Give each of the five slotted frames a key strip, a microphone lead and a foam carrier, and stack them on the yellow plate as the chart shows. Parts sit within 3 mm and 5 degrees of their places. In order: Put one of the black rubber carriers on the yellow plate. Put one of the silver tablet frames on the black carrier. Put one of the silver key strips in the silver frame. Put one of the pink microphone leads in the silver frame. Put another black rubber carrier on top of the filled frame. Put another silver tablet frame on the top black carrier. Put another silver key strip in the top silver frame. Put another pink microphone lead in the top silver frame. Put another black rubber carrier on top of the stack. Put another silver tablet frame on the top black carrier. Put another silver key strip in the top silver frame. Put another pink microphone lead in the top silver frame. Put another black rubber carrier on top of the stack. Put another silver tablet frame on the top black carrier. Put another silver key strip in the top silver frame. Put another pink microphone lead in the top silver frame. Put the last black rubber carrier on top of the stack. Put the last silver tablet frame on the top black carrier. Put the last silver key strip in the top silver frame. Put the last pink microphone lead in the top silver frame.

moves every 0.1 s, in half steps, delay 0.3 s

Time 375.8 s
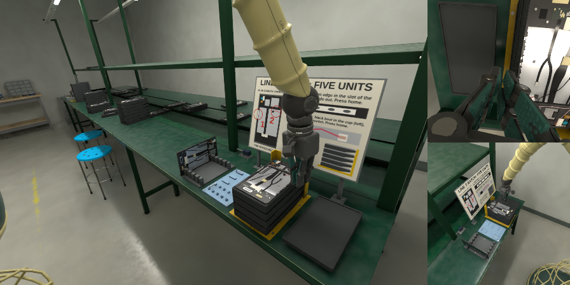C524 R557590372510600500458504591008e489432355

R525500457494594502500
R523502458497594503500
R527508461497594503500
R527514463499594503500e513556519
R529522467501592504500e522558509
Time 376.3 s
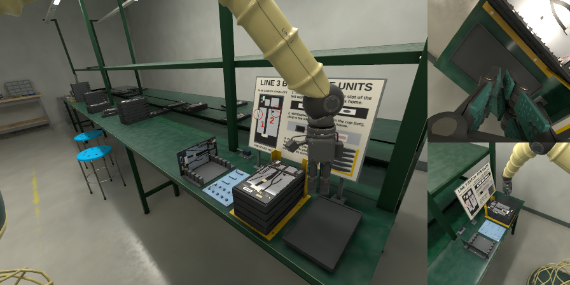C524 R564590361502600491543508590008e483442369

R529526469501594504500e533556497
R529530467501594504500e538550487
R529530469503592503500e536546483
R528528471503588501500
R524526472503584501500
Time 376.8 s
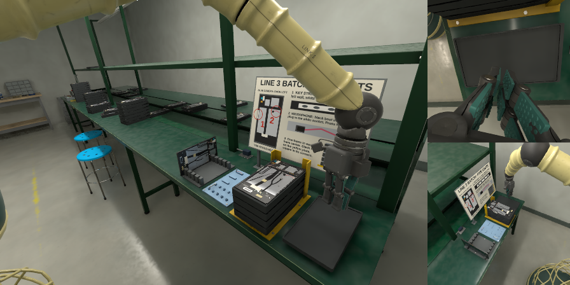C524 R572595352491599495597510524008e488457372

R519528476503574501500
R515534482503564501500
R509550490503552501500e517542494
R504560499502540499500
R500554500502530499500
